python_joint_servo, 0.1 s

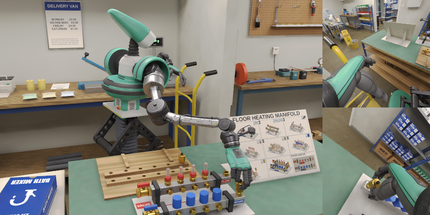R joints -45 50 78 63 34 -68 43, 14 -878 109, 0 0 -100, -25 -97 0, 23, tips 16 28 124, 23 65 125, 5 67 125, -10 40 62, -21 40 56. L joints 45 45 -33 129 89 -76 27, 336 21 263, -39 -38 -84, -66 75 -3, 96, tips 15 12 123, 21 -106 124, 4 -106 125, -13 -107 122, -28 -104 102. Torso joints 296. Base. Camera -765 -1533 724, 51 80 -31, 84 -54 1
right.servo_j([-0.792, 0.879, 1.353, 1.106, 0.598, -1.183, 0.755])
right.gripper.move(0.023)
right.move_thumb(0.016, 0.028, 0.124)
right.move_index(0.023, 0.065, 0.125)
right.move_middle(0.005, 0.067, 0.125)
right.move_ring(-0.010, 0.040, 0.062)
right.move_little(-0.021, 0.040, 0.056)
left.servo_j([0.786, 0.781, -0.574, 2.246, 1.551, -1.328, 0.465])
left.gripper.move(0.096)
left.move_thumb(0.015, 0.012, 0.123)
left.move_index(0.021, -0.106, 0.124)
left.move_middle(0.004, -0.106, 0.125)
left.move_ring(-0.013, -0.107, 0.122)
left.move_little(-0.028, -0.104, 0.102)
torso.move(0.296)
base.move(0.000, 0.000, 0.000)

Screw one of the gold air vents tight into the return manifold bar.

right.servo_j([-0.721, 1.008, 1.245, 0.975, 0.457, -1.378, 1.188])
right.gripper.move(0.008)
right.move_thumb(0.018, 0.058, 0.112)
right.move_index(0.022, 0.048, 0.119)
right.move_middle(0.005, 0.051, 0.118)
right.move_ring(-0.010, 0.040, 0.059)
right.move_little(-0.020, 0.041, 0.055)
left.servo_j([0.786, 0.782, -0.573, 2.248, 1.552, -1.328, 0.466])
base.move(0.000, 0.000, -0.001)
